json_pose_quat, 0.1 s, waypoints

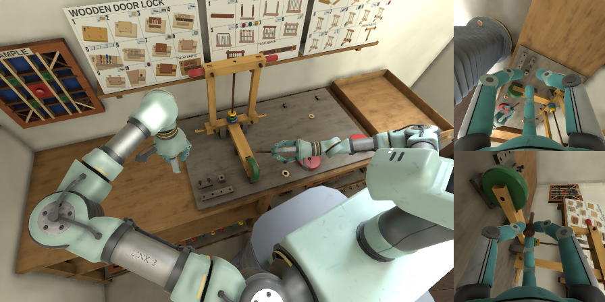R 450 -183 962, 52 82 -23, 56 -13 82, 15, tips 0 -16 146, 13 8 146, -14 7 146. L 469 228 1165, 0 0 -100, 71 71 0, 28, tips 0 22 146, 19 -11 146, -19 -11 146. Base. Camera 69 275 1780, 49 -28 -83, -48 -88 2
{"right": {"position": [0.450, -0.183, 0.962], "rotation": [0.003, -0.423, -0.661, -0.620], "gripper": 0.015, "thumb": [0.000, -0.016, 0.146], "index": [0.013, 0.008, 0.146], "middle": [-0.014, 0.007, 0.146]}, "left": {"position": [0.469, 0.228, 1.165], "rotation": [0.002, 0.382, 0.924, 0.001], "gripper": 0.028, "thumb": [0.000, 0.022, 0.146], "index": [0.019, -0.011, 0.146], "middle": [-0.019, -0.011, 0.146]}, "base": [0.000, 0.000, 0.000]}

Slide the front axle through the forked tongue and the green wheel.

{"right": {"position": [0.436, -0.209, 0.912], "rotation": [0.022, -0.255, -0.704, -0.662], "gripper": 0.001, "thumb": [0.000, -0.007, 0.142], "index": [0.000, 0.000, 0.139], "middle": [-0.002, 0.001, 0.140]}, "left": {"position": [0.469, 0.229, 1.165], "rotation": [0.003, 0.382, 0.924, 0.001], "gripper": 0.027, "index": [0.018, -0.010, 0.146]}, "base": [0.000, 0.000, -0.001]}
